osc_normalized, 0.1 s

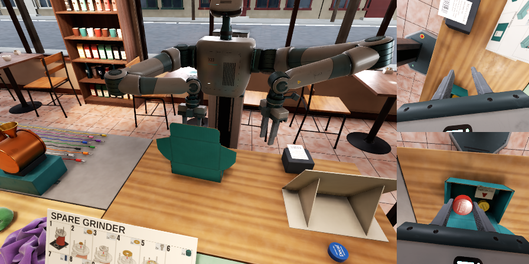R 429 -77 152, 16 0 -99, -1 100 -1, 56. L 422 274 211, -1 -1 -100, 81 59 -1, 50. Base. Camera 1235 207 756, -79 -24 -56, -29 96 -1

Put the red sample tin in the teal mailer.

[0.001, -0.001, -0.185, 0.000, 0.000, 0.000, 0.28, 0.000, 0.000, 0.000, 0.000, 0.000, 0.000, 0.22, 0.000, 0.000, 0.000]
